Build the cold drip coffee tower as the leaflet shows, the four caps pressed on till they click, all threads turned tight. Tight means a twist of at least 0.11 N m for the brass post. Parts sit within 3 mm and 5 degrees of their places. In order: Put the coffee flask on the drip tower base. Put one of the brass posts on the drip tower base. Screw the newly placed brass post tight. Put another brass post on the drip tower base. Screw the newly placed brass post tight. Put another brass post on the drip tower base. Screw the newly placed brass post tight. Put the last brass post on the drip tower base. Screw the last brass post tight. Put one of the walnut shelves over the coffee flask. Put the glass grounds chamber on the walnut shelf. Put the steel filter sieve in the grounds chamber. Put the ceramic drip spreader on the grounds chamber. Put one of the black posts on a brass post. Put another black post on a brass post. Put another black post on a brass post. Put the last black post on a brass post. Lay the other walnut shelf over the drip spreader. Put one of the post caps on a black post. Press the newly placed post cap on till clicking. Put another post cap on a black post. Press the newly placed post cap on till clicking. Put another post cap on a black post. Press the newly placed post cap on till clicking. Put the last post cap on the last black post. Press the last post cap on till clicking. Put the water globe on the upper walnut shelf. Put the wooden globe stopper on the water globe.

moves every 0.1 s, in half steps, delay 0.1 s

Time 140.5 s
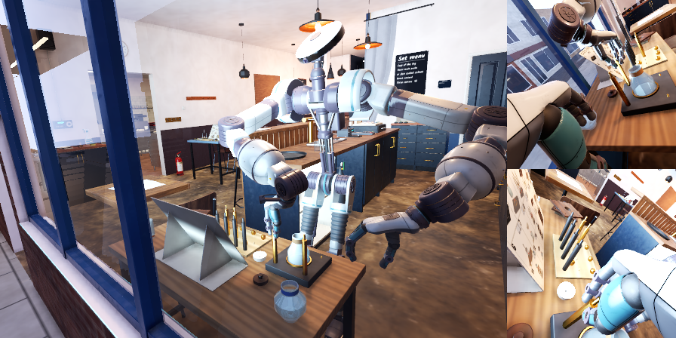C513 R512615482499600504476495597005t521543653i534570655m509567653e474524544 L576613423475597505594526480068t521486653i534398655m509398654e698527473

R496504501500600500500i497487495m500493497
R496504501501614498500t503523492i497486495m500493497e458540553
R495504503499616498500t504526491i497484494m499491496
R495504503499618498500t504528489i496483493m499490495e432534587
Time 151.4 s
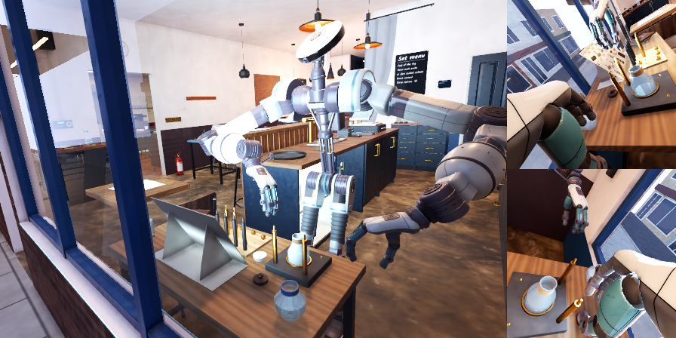C513 R507594491501600495533495406036t521530653i534586654m509587654e440542616 L576613422474597505594526480068t521486653i534398655m509398654e698527473

R446480583502508501500
R446488583500508500500
R445498584501508498500e490466605
R445508584502508499500e494464602
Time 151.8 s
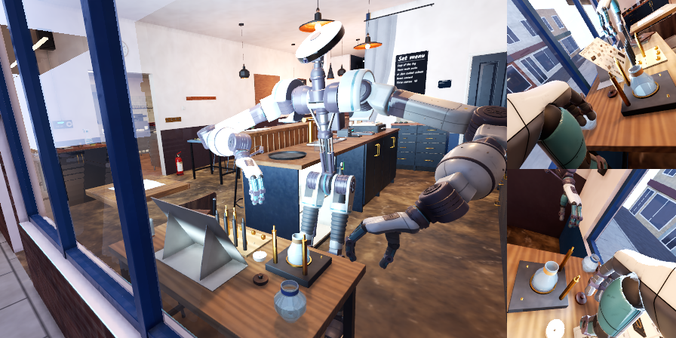C513 R495589510501600494527494404036t521530653i534586654m509587654e436536637 L576613423474597505594526480068t521486653i534398655m509398654e698527473

R446518583502508501500e501468600
R448530581502508501500e508472598
R449540579502508501500e512474592
R450542575500508500500e515472587
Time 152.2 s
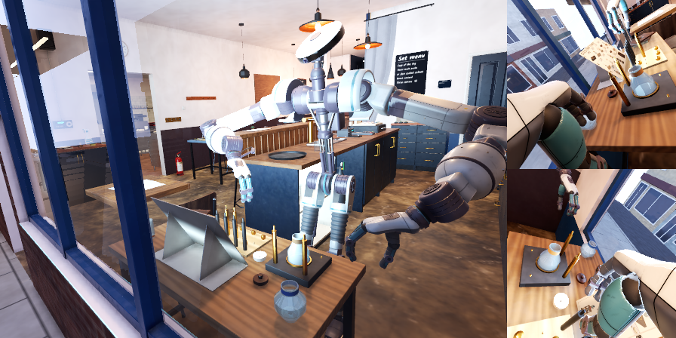C513 R484594528501600495521495402036t521530653i534586654m509587654e436529660 L576613423474597505594526480068t521486653i534398655m509398654e698527473

R453546572501506498500
R456542569500506500500
R464536556502506501500
R475524539502504501500
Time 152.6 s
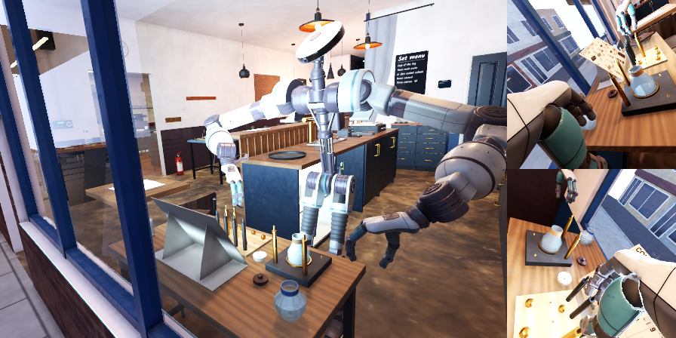C513 R474604543501600495516495401036t521530653i534586654m509587654e440523677 L576613423474597505594526480068t521486653i534398655m509398654e698527473

R486514521
hold
hold
hold
